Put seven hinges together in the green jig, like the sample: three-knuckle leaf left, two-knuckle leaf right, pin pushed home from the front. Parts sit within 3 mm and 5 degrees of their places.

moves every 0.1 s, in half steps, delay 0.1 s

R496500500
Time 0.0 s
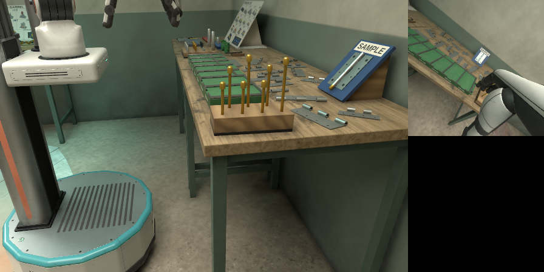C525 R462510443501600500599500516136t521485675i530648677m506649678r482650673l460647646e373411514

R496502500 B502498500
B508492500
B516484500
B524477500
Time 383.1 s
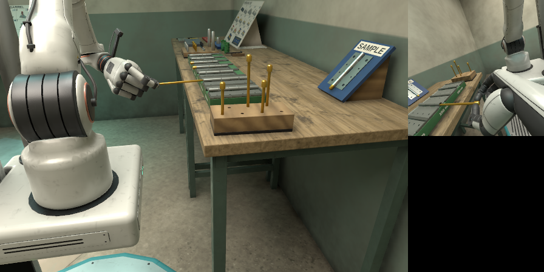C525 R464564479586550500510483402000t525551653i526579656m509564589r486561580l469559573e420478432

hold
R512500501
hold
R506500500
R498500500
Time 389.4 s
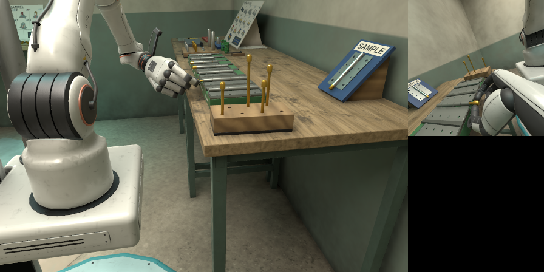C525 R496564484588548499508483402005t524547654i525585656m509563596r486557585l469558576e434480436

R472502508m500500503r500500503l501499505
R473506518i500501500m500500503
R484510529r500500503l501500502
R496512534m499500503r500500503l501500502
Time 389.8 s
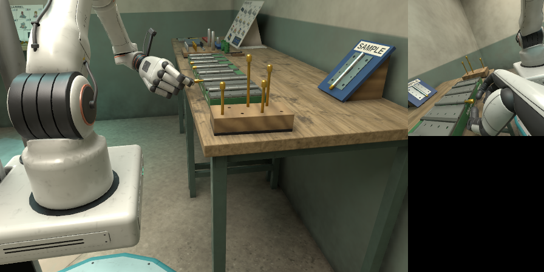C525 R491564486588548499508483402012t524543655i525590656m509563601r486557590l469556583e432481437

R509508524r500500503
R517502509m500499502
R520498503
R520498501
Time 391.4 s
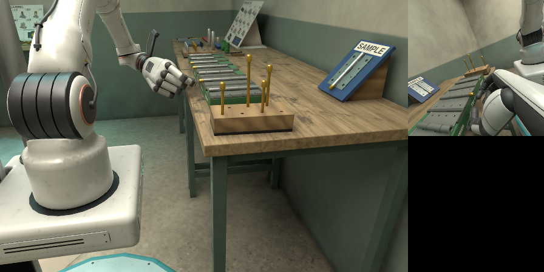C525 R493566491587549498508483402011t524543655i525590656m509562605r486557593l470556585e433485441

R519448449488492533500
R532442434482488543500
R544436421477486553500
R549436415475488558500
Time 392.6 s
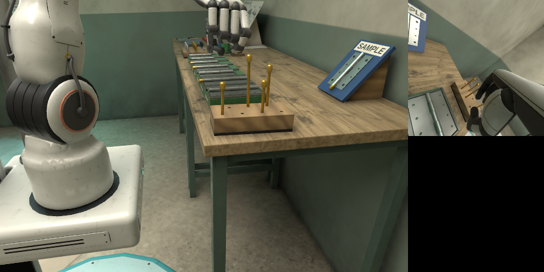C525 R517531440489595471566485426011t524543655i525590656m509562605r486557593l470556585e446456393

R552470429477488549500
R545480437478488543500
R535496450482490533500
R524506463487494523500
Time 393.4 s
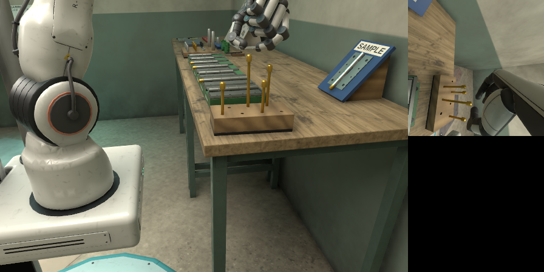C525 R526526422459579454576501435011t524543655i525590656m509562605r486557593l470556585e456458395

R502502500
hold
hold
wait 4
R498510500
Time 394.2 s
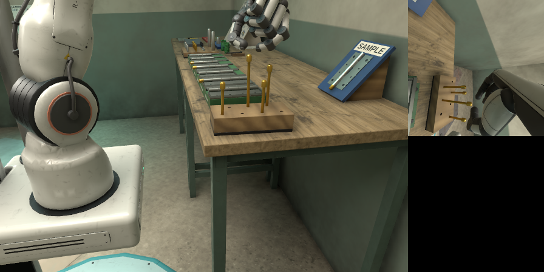C525 R526527422459579454576501435011t524543655i525590656m509562605r486557593l470556585e456458395

R496520498500502498500
R496524496
R496524496500500498500
R496520496
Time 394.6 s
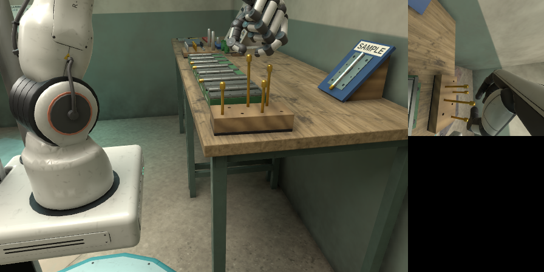C525 R526530421460579454575500434011t524543655i525590656m509562605r486557593l470556585e455458395

R498514498
hold
R500502500
hold
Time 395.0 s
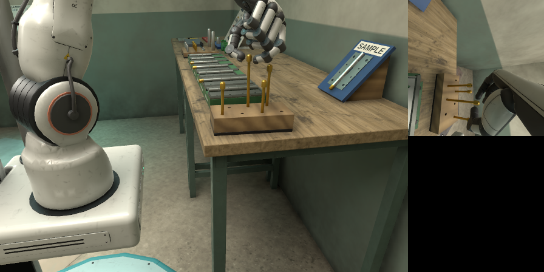C525 R525533421460579454575499434011t524543655i525590656m509562605r486557593l470556585e455458395

Rt500505500i500495500
hold
Ri500495500
Rt500503500i501495500
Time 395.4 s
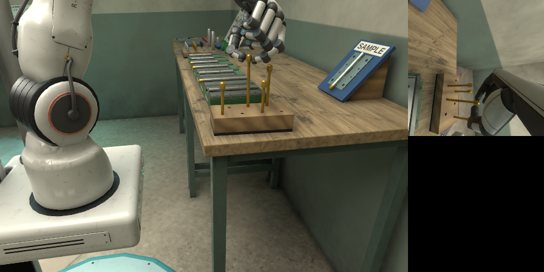C525 R525533421460579454575499434005t524548655i525586657m509562605r486557593l470556585e455458395

Ri501495500
Rt500503500i501495500
Rt500503500i500495500
Rt500501499i500498499
Rt501506496i501494496m500500497r500500497l500500497
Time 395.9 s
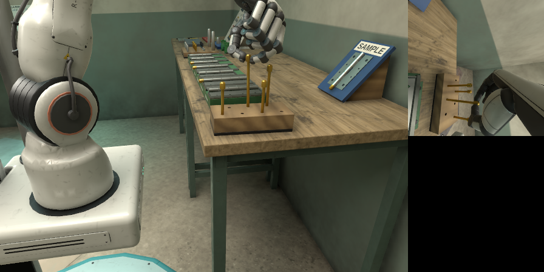C525 R525533421460579454575499434000t524550655i526581657m509562605r486557593l470556585e455458395

Rt501511494i502490493m500499495r500500496l500500496
R502498500t501512494i502488493r500500496l501500496
R504492498t501512495i502488494m500500495r500500496l501501496
R504484496m500500495r500500496l501501496
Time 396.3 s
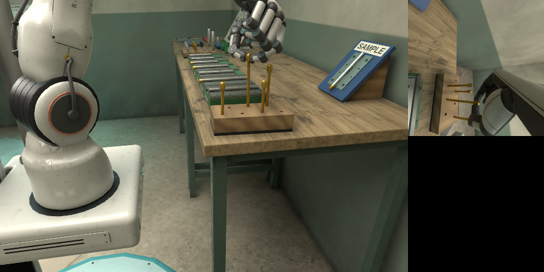C525 R525533421460579454575499434000t524552653i526580655m509561601r486557590l470556581e455458395

R504478496r500501496
R502480498m500500496r500501496l500501497
Rm500500496r500501496l500501497
hold
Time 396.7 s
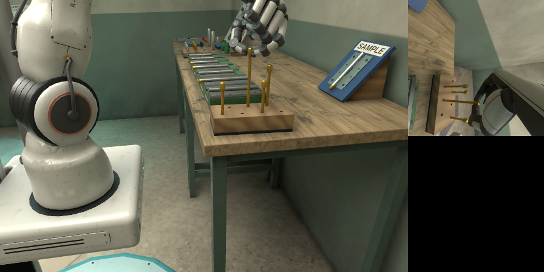C525 R525529420460579454575500434000t524552654i526580656m509561595r486558585l470557577e454457394

Rm500501496r499501497l500501497
hold
hold
Rt502512495m500502499r500502499l500501499
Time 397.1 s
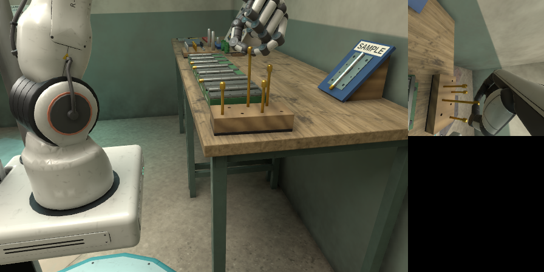C525 R525529420460579454575499434000t524552654i526580656m509562590r486559581l469559573e454457394

R500500502
hold
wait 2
R500488500
R500472500
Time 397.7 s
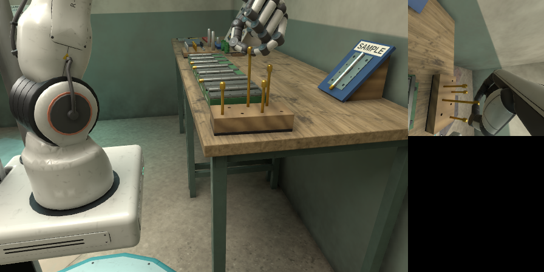C525 R525529420460579454575499434000t524552654i526580656m509564589r486560580l469560573e455458394

R500460502
R500458502500500498500
R494462502503502490500
R484470505507504480500
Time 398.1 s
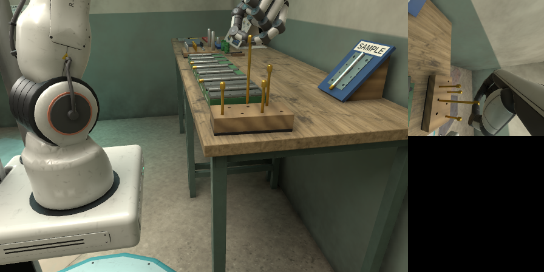C525 R525521420461580454575499434000t524552654i526580656m509564589r486560580l469560573e453457393

R474484507510506465500
R465498510515508453500
R457512510517510445500
R451520513519512443500
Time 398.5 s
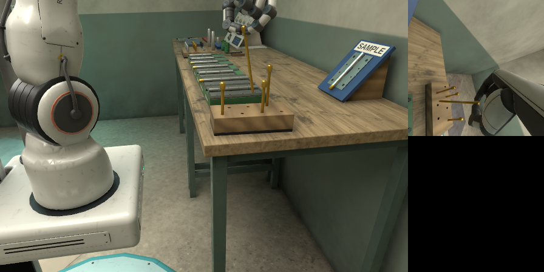C525 R521518422481590462570486430000t524552654i526580656m509564589r486560580l469560573e444454385

R445528517519512441500
R437534520521512441500
R427542524521512441500
R420548531521512441500
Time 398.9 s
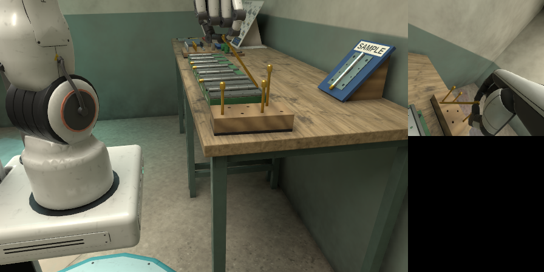C525 R511524426521595475554468422000t524552654i526580656m509564589r486560580l469560573e435452374

R414556535519512445500
R412560535517512451500
R408562537515510455500
R410562537516510461500
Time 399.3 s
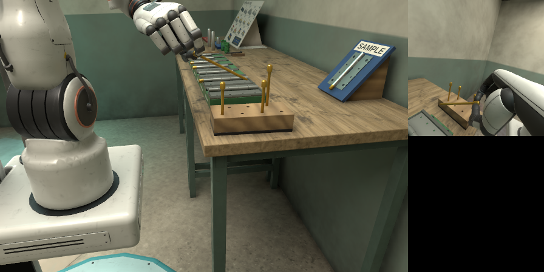C525 R494535434559579485531461413000t524552654i526580656m509564589r486560580l469560573e434452379

R412564537514508465500
R414562537512508467500
R414560539510506471500
R418560539509506479500
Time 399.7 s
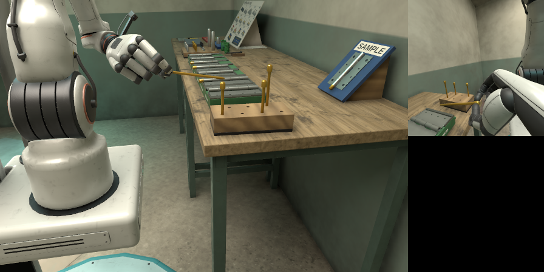C525 R476547442580559487513462408000t524552654i526580656m509564589r486560580l469560573e429458402

R436556534507504488500
R452552529506502494500
R481540519
R507530514
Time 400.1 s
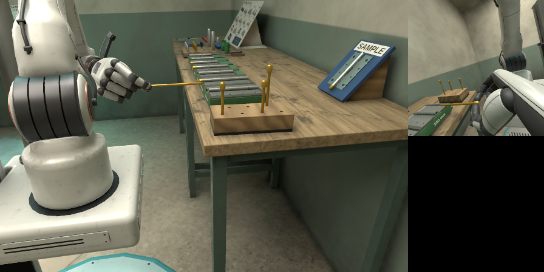C525 R461558449587547488505466406000t524552654i526580656m509564589r486560580l469560573e420468420

R514516507500500504500
hold
hold
hold
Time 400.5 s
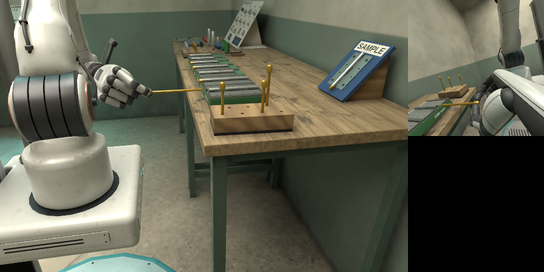C525 R462562451587547488505466406000t524552654i526580656m509564589r486560580l469560573e420470423

hold
hold
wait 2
R506502502
R512504505500498498500
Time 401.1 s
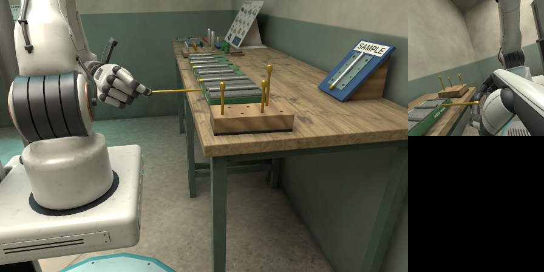C525 R462562451587548488506466406000t524552654i526580656m509564589r486560580l469560573e420470423

R514506505502498496500
R514506503
R514504501500498498500
R516504497
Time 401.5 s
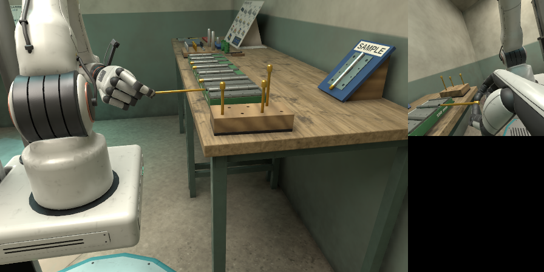C525 R465563452588546489506467406000t524552654i526580656m509564589r486560580l469560573e420470424

R514504495
R514504495
R512502497
R510500499
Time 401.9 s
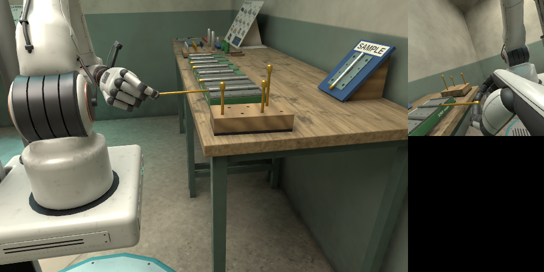C525 R468564451588546489506466406000t524552654i526580656m509564589r486560580l469560573e421470424

R506500502
hold
R502500500
hold
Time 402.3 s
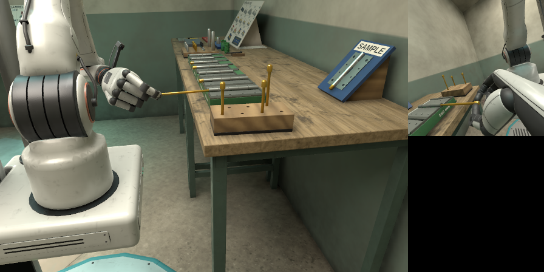C525 R469564451588546489506466406000t524552654i526580656m509564589r486560580l469560573e422470424

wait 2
R510498501
R518496503
R526498505
R530500504
R538500504
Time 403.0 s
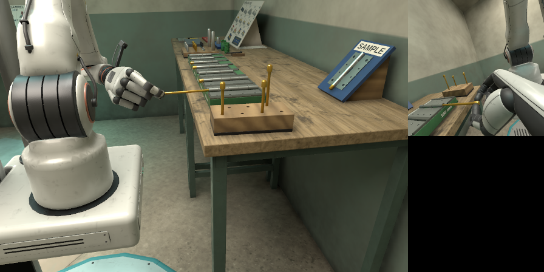C525 R473563452588546489506466406000t524552654i526580656m509564589r486560580l469560573e424470425

R542500506
R546500505
R546500505
R546500505
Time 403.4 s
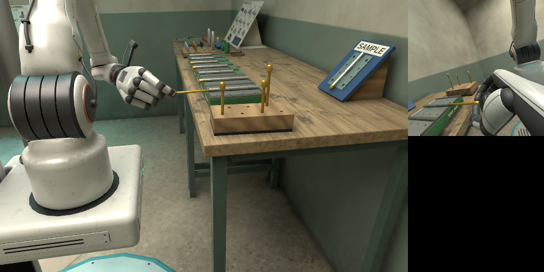C525 R481563453588546489506466406000t524552654i526580656m509564589r486560580l469560573e427470425

R546500507
R546500505
R546500505t503511496r499501499
R542500506
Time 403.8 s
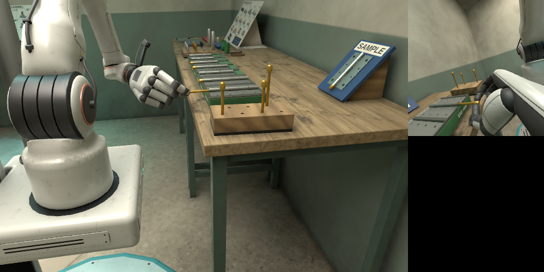C525 R492563455588546489506466406000t524552653i526580656m509564589r486560580l469560573e433470426

R538500506
R532500504
R524502503t502508497i502491495
R514502501t501503499i501497499
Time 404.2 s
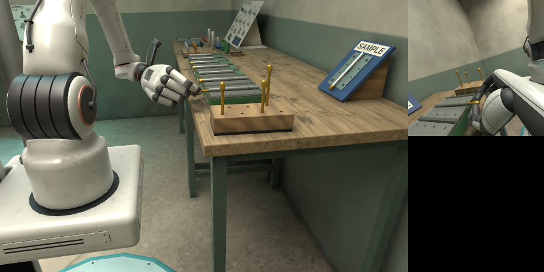C525 R499563456588546489506466406000t524552654i526580656m509564589r485561579l469560572e436471426

Rt500499500i500501500
Rt500499500
Rt500498500i500501500
Rt500498500i500502500
Rt500498500
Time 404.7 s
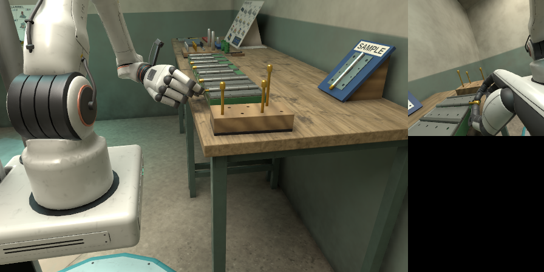C525 R500563456588546489506466406002t524550654i526582657m509564589r485561579l469560572e436471426

R502500500i499502499
Ri499502500m500499505r500498503l501498503
Rm500499508r500499505l500498504
R500500500t500498501i499503501m500499508r501496507l501497508
R490500499t500495501i499505500m500499505r500498508l500499505
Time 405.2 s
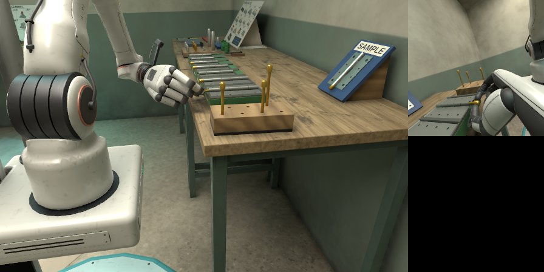C525 R500563456588546489506466406005t524548654i525585656m509563595r486559583l469558576e436471426

R478502499m499500503r500499506l500500504
R472506508m499500503r500501505l501500502
R475512515m500500503r500500503l501500502
R485516525m500500503r500500503l501500502
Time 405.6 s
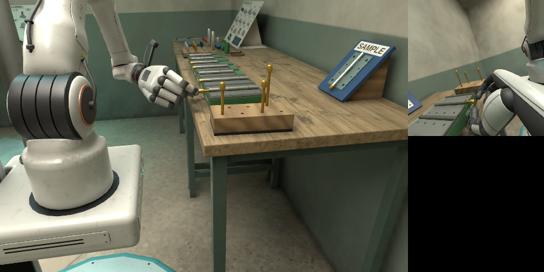C525 R495564457588546489506466406011t524544655i525590657m509563600r486557591l469557581e434471427

R496518530m500500503l500500502
R509512522m500500503l500499502
R519504509m500500503
R520498503l501499501
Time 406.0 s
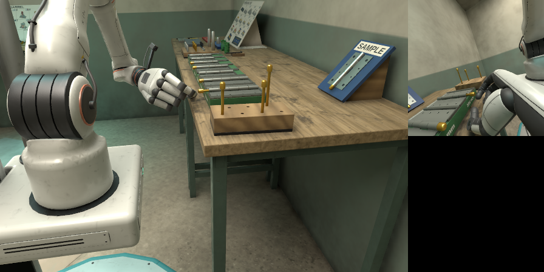C525 R495567462588546489506466406012t524543655i525590657m509562604r486557593l469556584e433475432

R518498501
R516498503m500500501
R514498503
R512498501
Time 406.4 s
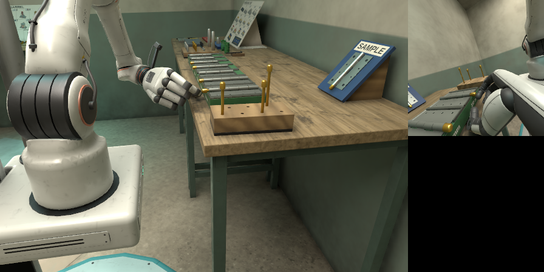C525 R498566463588546489506466406012t524543655i525590657m509562605r486557594l470555585e435475432

R508500500
R496502498
R486502497
R488502497
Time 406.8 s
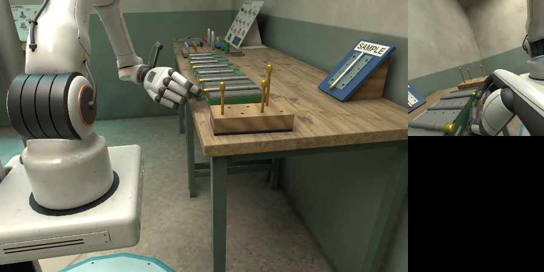C525 R497567462588546489506466406012t524543655i525590656m509562605r486557594l470555585e435475431

hold
hold
hold
R498480494500500504500
R493458490499498510500
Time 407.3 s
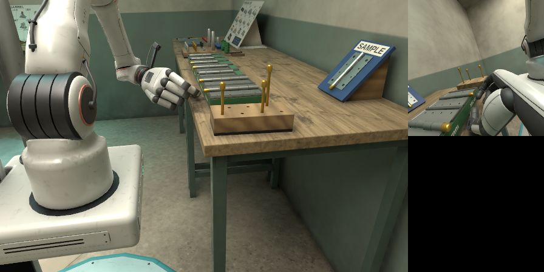C525 R497566462588546489506466406012t524543655i525590656m509562605r486557594l470555585e435475432

R501436486497494518500
R513422479495492524500
R527406474496490530500
R536402470494490534500
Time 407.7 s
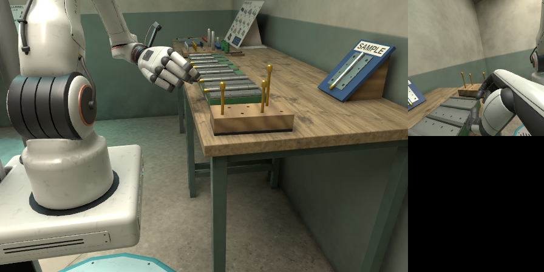C525 R497552459580559493517466408012t524543655i525590656m509562605r486557594l470555585e435465417

R546406465490488541500
R554410461487486547500
R565424454483482553500
R573440450479480559500
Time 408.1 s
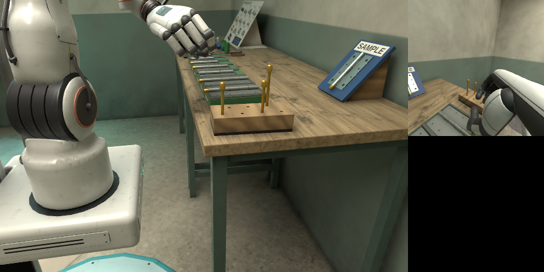C525 R506533451556582495538469413012t524543655i525590656m509562605r486557594l470555584e436454390

R577462448475480560500
R579480447473478560500
R579494449471478558500
R577500452467478558500
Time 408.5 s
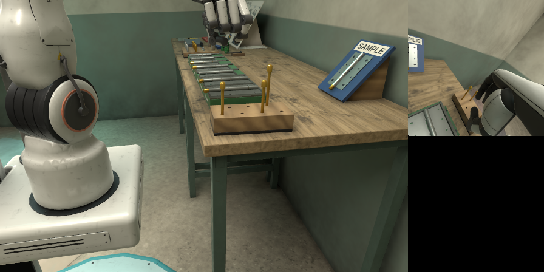C525 R519527439515598485565479427012t524543655i525590656m509562605r486557594l470555585e437452379

R572504458467480554500
R568508460465480550500
R560516465465480546500
R552524467468482540500
